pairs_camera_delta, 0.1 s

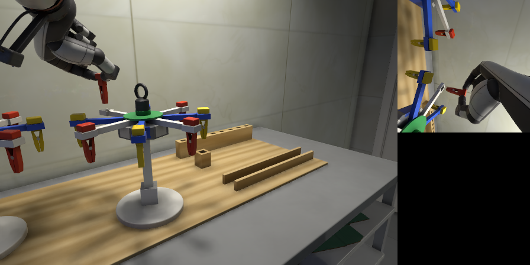R -210 -123 556, 47 35 81, -83 -13 54, 9, tips 25 44 154, 25 85 157, 9 64 90, -15 61 81, -31 59 73. Base. Camera 329, -2 -96 -29

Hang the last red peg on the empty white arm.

position x=+1 y=+9 z=+2 rotation rx=+0.6 ry=-0.3 rz=+1.1 grip=-9 thumb thumb_x=+0 thumb_y=+4 thumb_z=-1 index index_x=+1 index_y=-4 index_z=-1 middle middle_x=+0 middle_y=+0 middle_z=+0 ring ring_x=+0 ring_y=+0 ring_z=+0 little little_x=+0 little_y=+0 little_z=+0 | base forward=+0 left=+0 turn_left=+0.0
